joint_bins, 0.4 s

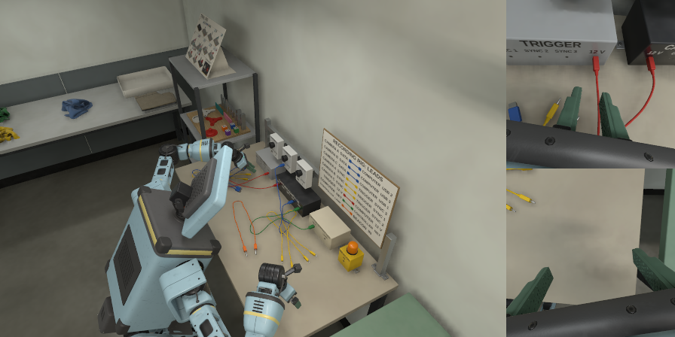R joints 129 92 -71 137 98 -89 31, 385 -371 148, 33 9 -94, 26 -97 0, 110. L joints 133 71 -100 96 83 -50 15, 639 420 89, 63 -15 -77, -25 -97 -1, 26. Torso joints 302. Base. Camera 12 -962 1310, 32 71 -63, 89 -44 -4

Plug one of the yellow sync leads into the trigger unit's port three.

127 128 127 128 127 129 128 255 126 146 130 114 196 122 19 60 130 128 128 128
